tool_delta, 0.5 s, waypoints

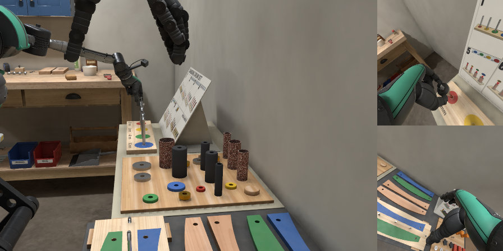R -73 31 418, 0 100 0, 99 0 12, 96, tips 15 -12 123, 21 106 124, 4 106 125, -13 107 122, -28 104 102. L -213 335 1563, 21 98 -1, -12 2 -99, 18, tips 14 -24 124, 15 -69 125, 6 -45 66, -10 -42 58, -21 -41 53. Base. Camera 445, 0 27 96, 100 -1 0

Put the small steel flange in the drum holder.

Rt500500500 L484501573500511500485t501490499i501510498m500500498r500500499l500499499 B500500500
